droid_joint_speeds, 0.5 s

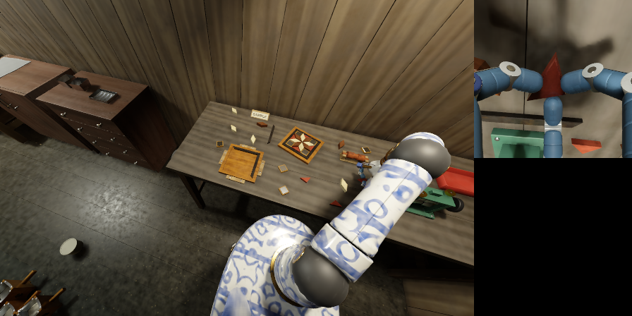R joints 25 60 -9 70 10 50 -15, 561 -295 844, 0 -1 -100, 93 -36 0, 19, tips 0 -19 132, 14 8 132, -15 8 132. Torso joints 572. Base. Camera 7 175 1584, 52 19 -83, 34 -94 0

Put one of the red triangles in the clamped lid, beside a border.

[-0.34, -0.39, 0.20, 0.77, -0.21, -0.40, -0.34, 0.97, 0.000, 0.000, 0.000, 0.000, 0.000, 0.000, 0.000, 0.000, 0.000, 0.000, 0.000, 0.000, 0.000]
